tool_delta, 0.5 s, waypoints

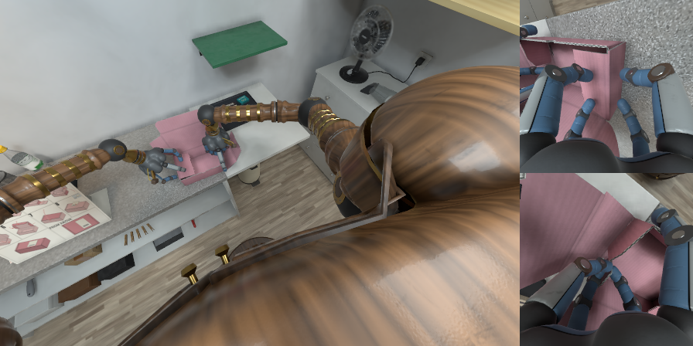R -216 797 552, -2 100 3, -96 -1 -27, 0, tips 0 3 172, 107 -4 179, -3 20 178, -14 1 180. L -421 769 438, 39 89 24, -27 36 -89, 71, tips 0 45 179, 43 -1 178, 0 -45 179, -45 0 179. Base. Camera 848, 0 88 47, 100 0 0

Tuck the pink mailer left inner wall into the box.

R500498501t499509493i496501501m501485492r512499494 L501501513487485500501t500500500i504501502m500500500r500500500 B500500500
